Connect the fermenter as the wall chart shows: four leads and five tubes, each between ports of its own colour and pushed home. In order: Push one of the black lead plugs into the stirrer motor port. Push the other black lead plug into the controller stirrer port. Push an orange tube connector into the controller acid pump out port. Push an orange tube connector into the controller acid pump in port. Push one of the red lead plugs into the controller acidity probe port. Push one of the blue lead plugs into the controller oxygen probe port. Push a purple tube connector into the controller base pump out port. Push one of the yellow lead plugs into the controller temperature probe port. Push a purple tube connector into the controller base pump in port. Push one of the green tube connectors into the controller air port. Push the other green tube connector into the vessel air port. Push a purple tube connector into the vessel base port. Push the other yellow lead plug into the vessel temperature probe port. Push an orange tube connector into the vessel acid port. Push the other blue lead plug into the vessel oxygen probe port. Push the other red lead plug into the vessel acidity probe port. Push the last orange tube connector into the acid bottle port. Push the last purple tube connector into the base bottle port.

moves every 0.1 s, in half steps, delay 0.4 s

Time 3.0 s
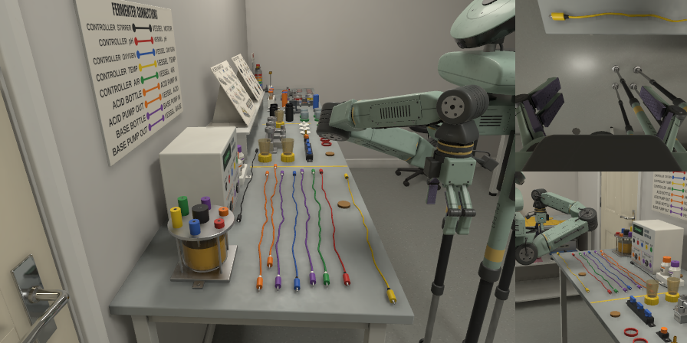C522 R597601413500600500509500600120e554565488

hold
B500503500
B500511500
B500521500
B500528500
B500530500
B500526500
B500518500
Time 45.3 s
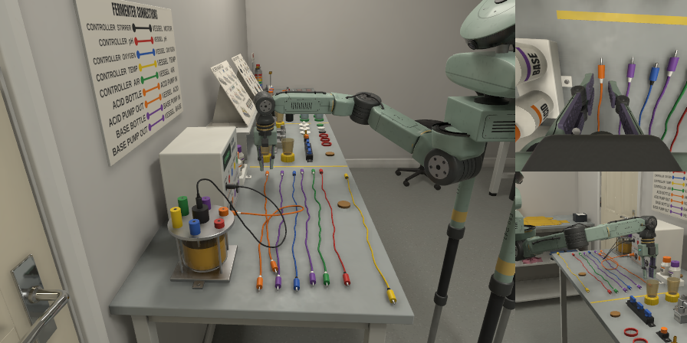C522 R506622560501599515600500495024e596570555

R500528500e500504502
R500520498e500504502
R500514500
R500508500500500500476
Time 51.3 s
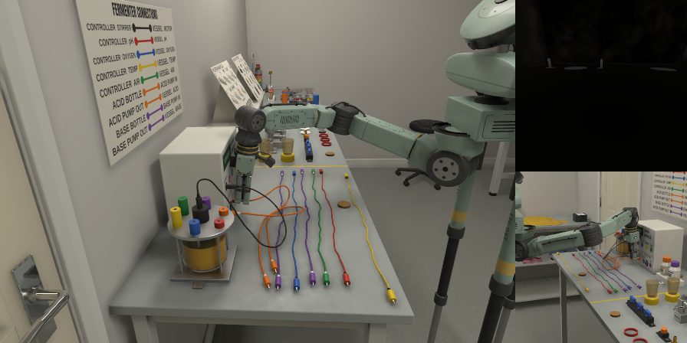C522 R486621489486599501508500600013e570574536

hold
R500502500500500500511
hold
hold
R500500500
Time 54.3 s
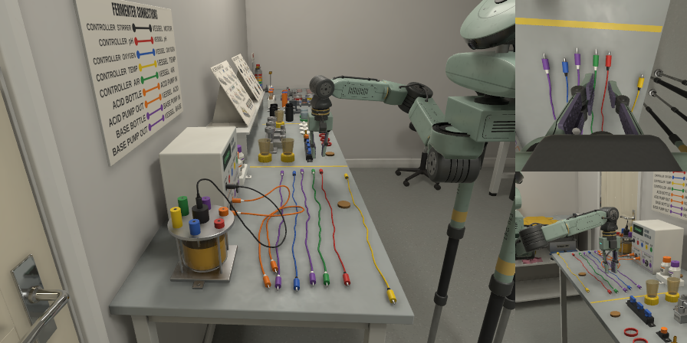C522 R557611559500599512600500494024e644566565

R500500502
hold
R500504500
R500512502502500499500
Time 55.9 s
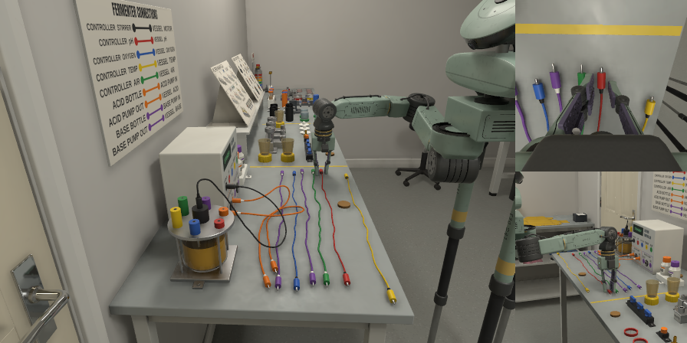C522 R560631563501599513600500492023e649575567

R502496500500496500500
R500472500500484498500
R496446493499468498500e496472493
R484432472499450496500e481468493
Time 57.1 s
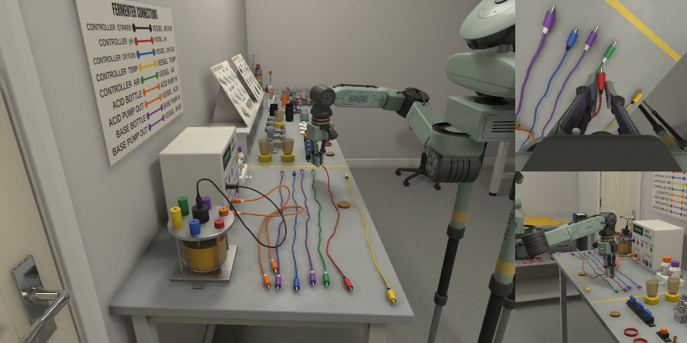C522 R552616547498599512581495558013e637570566

R452484400498432500500e417500484
R451482398497458503500e419488476
R449480395497478505500
R449480397495492505500
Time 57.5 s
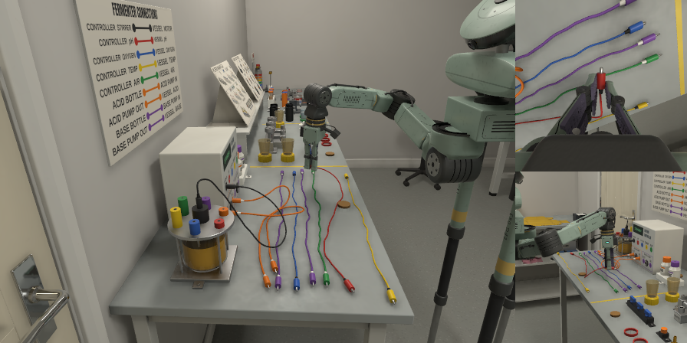C522 R544612530496599509535493593013e622571565

R449482397495498505500
R444482398495500505500e420476450
R440478401497500505500e423474444
R429476411496500507500e424478440
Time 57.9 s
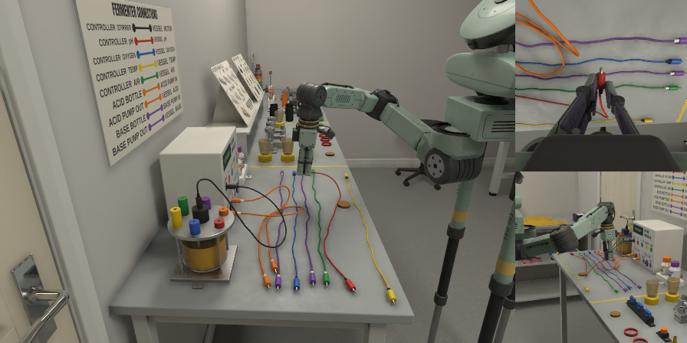C522 R533609509492599506508494599013e605568559

R418474429496500507500e428484439
R405474461e436490441
R398476490497500503500e445498446
R402486505e454504454
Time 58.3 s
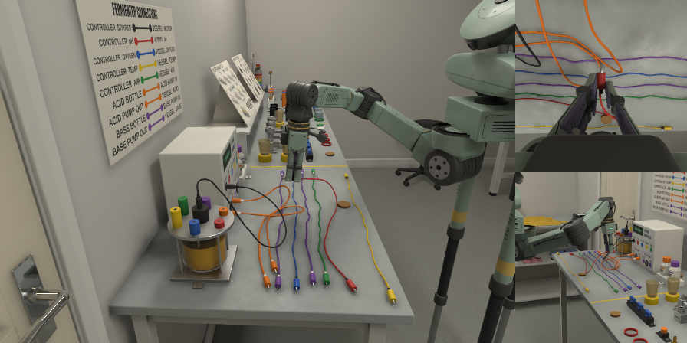C522 R523605490490599504508497600013e592565551

R413496510e460508460
R434506509e471506468
R453508509
R476504506
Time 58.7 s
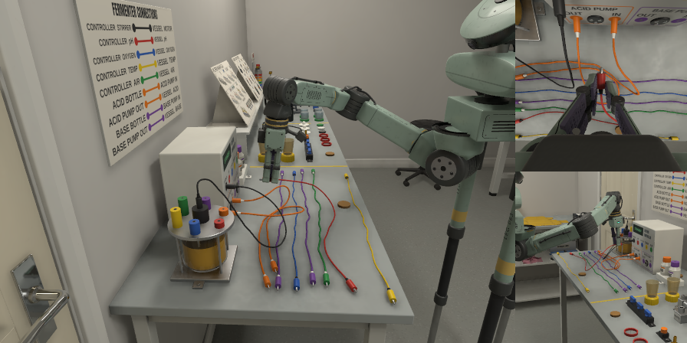C522 R505600480488599501508500600013e578562538

hold
hold
hold
hold
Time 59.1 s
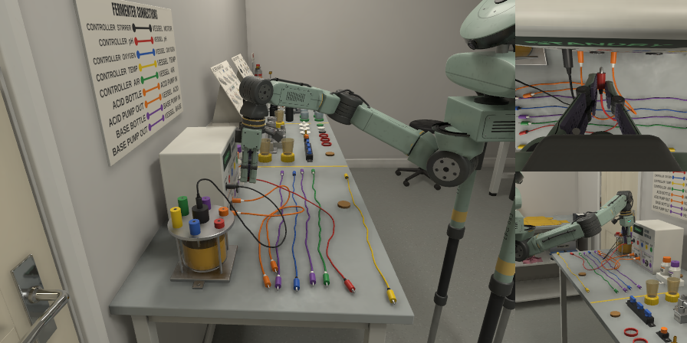C522 R491600482487599501508500600013e570564530

hold
R498500501
R493500502498498500500
R489500503499498498500
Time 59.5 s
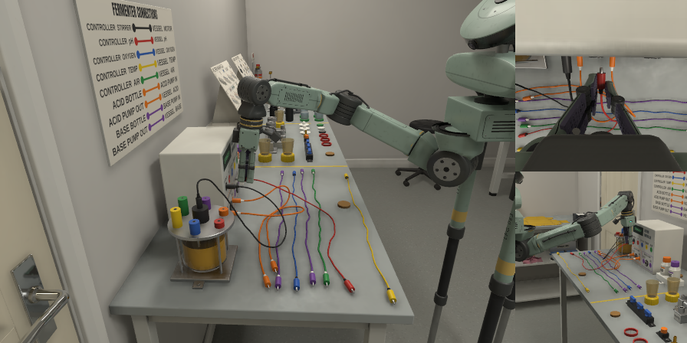C522 R490600482486599501508500600013e570564530

R487500503
R487500501
R488500499
R487500501
R487500501
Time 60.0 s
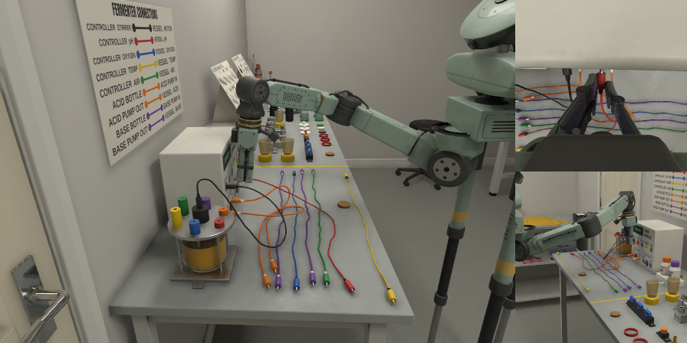C522 R488600482487599500507501600013e569564529

R489500502
R487500501501500502500
R485500501
R483500502
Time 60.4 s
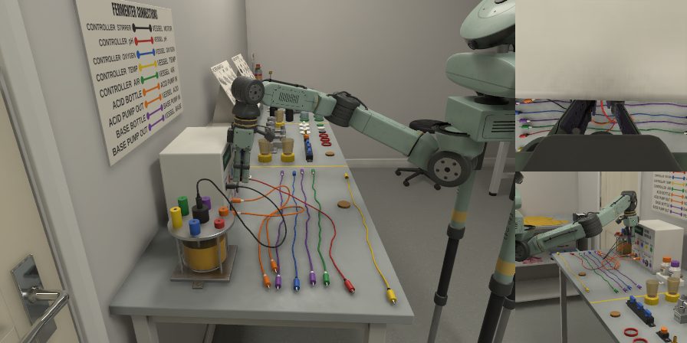C522 R486600483488599500507500600013e568565527

R481500502
R479502503
R479500501
R477502503
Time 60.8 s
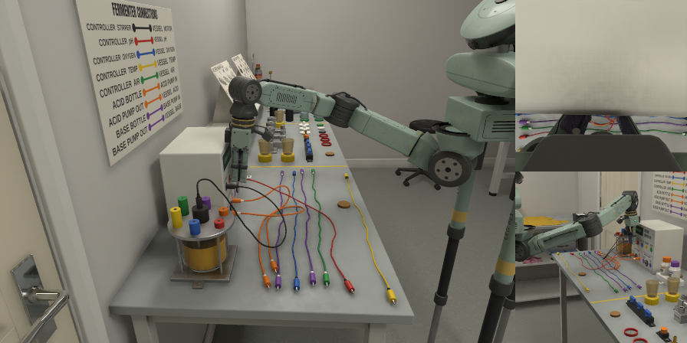C522 R484600483488599501507500600013e567565526

R498504500500500502500
R500502500
hold
hold
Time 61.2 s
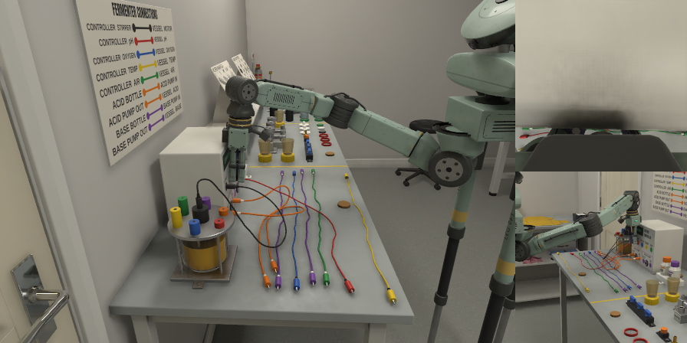C522 R483600483489599501506500600013e565565524

hold
R498502500500500502500
R498502500500500502511
R498502500499500504500
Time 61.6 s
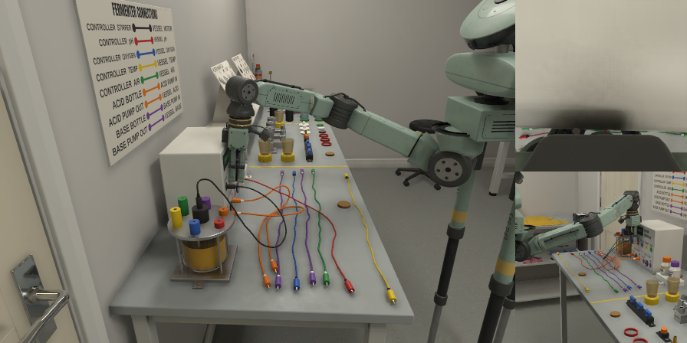C522 R483600483489599501506500600013e565565524

hold
hold
hold
R498500500
